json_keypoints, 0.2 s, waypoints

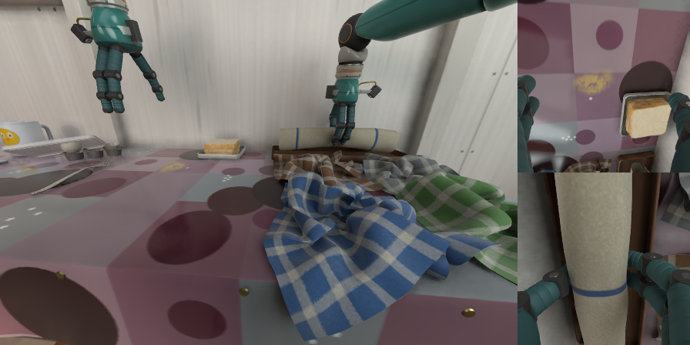R 714 -165 864, 14 -1 -99, -99 -1 -14, 41, tips 0 -33 145, 12 25 146, -12 25 147. L 575 313 958, 17 0 -98, 98 -1 17, 126, tips 0 75 145, 12 -74 147, -12 -74 147. Base. Head 6 20. Camera 187 9 938, 93 9 -35, 10 -100 0
{"right": {"points": [697.1, -164.3, 983.0, 744.2, -165.0, 868.5, 683.6, -165.5, 859.9], "thumb": [0.0, -33.3, 144.9], "index": [11.5, 25.3, 146.5], "middle": [-11.5, 24.9, 146.9]}, "left": {"points": [553.8, 312.6, 1076.3, 646.7, 312.3, 970.9, 502.8, 313.6, 945.4], "thumb": [0.0, 74.9, 145.2], "index": [11.5, -73.8, 146.6], "middle": [-11.5, -73.8, 146.5]}, "base": [0.0, 0.0, 0.000], "head": [0.098, 0.352]}

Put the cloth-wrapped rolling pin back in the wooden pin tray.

{"right": {"points": [697.7, -164.2, 978.0, 737.7, -165.0, 862.4, 691.5, -165.4, 855.9], "thumb": [0.0, 2.4, 130.5], "index": [11.5, -3.0, 135.6], "middle": [-11.5, -3.6, 134.9]}, "left": {"points": [553.7, 312.6, 1076.4, 646.5, 312.3, 971.0, 502.7, 313.6, 945.5], "thumb": [0.0, 75.0, 145.1], "index": [11.5, -74.3, 147.1], "middle": [-11.5, -74.6, 146.7]}, "base": [-0.1, 0.0, 0.000], "head": [0.100, 0.351]}
